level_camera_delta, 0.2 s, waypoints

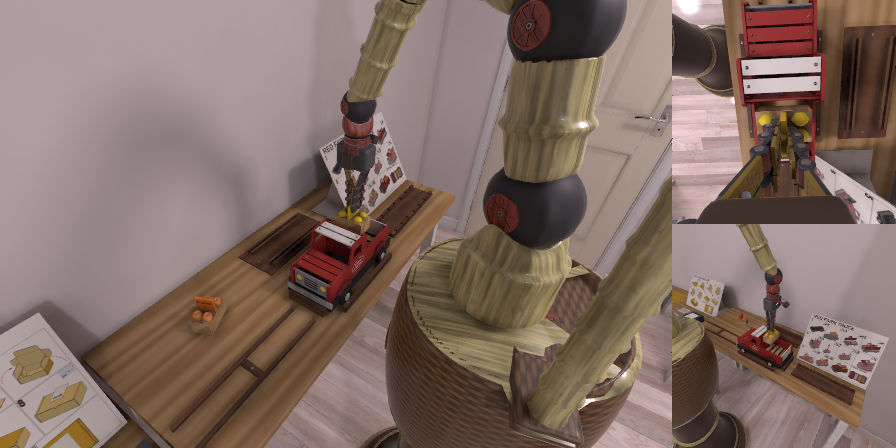R 57 579 863, 0 100 -1, -83 0 56, 7. Base. Camera 799, 1 60 80, 100 -1 0

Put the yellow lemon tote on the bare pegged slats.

R498545500501500500493 B500500500
